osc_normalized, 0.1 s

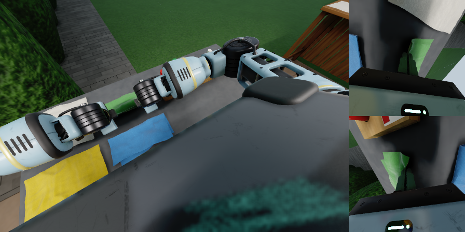R 534 -86 824, 54 1 -84, -84 -2 -54, 2. L 532 82 827, 55 0 -84, 84 2 55, 2. Base. Head -31 61. Camera 173 -34 1284, 42 -25 -87, -52 -85 0

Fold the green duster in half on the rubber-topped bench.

[0.000, 0.000, 0.000, 0.000, 0.000, 0.000, 0.52, 0.000, 0.000, 0.000, 0.000, 0.000, 0.000, 0.52, 0.000, 0.000, 0.000, 0.000, 0.000]
